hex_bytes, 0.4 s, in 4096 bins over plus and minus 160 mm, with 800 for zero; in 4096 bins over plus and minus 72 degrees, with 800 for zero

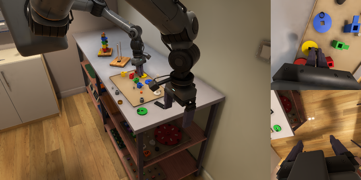R 127 428 474, 0 100 0, 43 0 -90, 94. L 15 652 1152, 10 99 -12, -75 -1 -66, 10. Base. Camera 686, -2 57 82, 100 3 0

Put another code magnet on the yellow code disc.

80080080080080080000082380182C8047327FFFEC800800800
